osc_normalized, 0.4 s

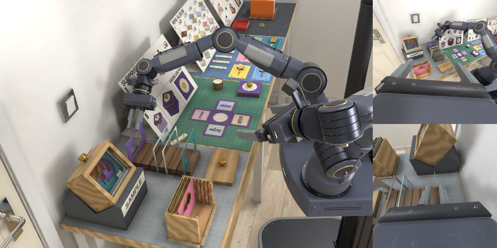R 708 -83 153, 23 75 -62, 96 -28 1, 20. L 300 325 467, 60 -66 -46, -72 -69 4, 110. Base. Camera 392 1103 1072, 8 -79 -61, -100 -4 -9

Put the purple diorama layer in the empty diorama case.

[-0.002, 0.002, -0.052, 0.000, 0.000, 0.000, 0.63, 0.000, 0.000, 0.000, 0.000, 0.000, 0.000, -1.00, 0.000, 0.000, 0.000]
